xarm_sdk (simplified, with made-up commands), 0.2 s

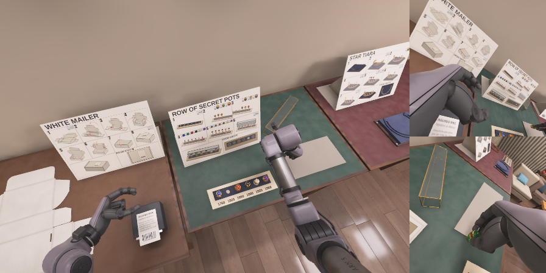R 463 -458 100, 3 20 -98, -3 -98 -20, 12, tips 14 33 124, 22 60 125, 5 60 125, -12 43 56, -28 40 51. L 417 170 226, 12 -93 -34, -93 -22 30, 48, tips 15 -15 124, 23 -78 126, 5 -78 126, -11 -40 66, -27 -38 59. Base. Head -17 60. Camera 223 -20 877, 47 -15 -87, -30 -96 0
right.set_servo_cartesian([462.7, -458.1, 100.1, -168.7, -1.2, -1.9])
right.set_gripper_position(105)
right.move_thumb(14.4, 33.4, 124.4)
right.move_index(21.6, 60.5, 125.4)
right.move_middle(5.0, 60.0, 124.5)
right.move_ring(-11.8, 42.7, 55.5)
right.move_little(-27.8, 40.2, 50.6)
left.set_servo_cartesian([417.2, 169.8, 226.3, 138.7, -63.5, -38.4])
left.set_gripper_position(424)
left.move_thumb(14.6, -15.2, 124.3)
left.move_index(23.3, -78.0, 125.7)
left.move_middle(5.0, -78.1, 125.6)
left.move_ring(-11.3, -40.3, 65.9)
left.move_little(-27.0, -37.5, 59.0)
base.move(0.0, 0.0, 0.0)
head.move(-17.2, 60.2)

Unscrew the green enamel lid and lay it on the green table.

right.set_servo_cartesian([441.1, -495.0, 94.5, -176.6, 0.6, -9.3])
right.set_gripper_position(0)
right.move_thumb(16.4, 43.5, 121.3)
right.move_index(21.6, 52.5, 122.6)
right.move_middle(5.0, 56.4, 123.6)
right.move_ring(-11.6, 42.2, 55.9)
right.move_little(-27.4, 39.7, 51.1)
left.set_servo_cartesian([389.3, 171.2, 231.2, 147.2, -62.2, -47.9])
left.set_gripper_position(425)
left.move_thumb(14.7, -15.7, 124.3)
left.move_index(23.4, -78.1, 125.7)
left.move_middle(5.0, -78.2, 125.6)
left.move_ring(-11.4, -40.3, 65.7)
left.move_little(-27.5, -38.0, 58.4)
base.move(-0.1, 0.1, 0.0)
